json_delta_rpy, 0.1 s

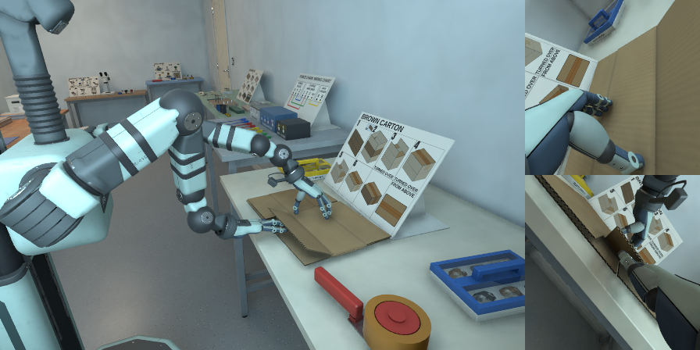R 493 -82 765, 35 1 -94, 94 6 35, 24, tips 46 88 62, 22 119 84, 4 130 82, -14 121 84. L 677 -41 804, 0 -2 -100, -75 67 -2, 81, tips 13 6 103, 18 -89 104, 3 -89 105, -11 -90 102. Base. Camera 277 -795 1282, 29 88 -38, 94 -33 -5

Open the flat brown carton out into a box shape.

{"right": {"grip": 0.32, "middle": {"middle_x": 0.0, "middle_y": -1.2, "middle_z": 2.4}}, "left": {"grip": 0.84}}
